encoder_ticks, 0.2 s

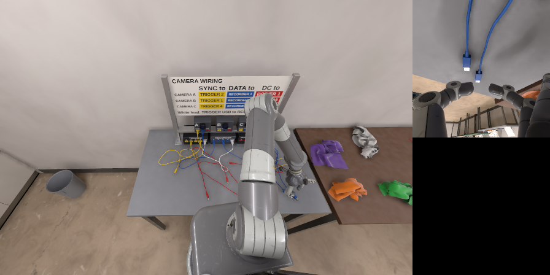R joints 14 73 -42 109 40 24 -20, 257 -437 47, -36 -26 -90, 45 -89 8, 29, tips 0 -27 158, 30 125 157, 0 25 161, -30 125 157. Torso joints 926. Base. Camera 15 146 988, 61 -9 -79, -14 -99 0
2210,2878,1576,3285,2498,2327,1824,29,0,-27,158,30,125,157,0,25,161,-30,125,157,926,0,0,2048

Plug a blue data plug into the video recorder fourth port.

2239,2890,1598,3282,2518,2287,1818,18,0,-23,157,30,124,158,0,19,159,-30,124,158,926,0,0,2048
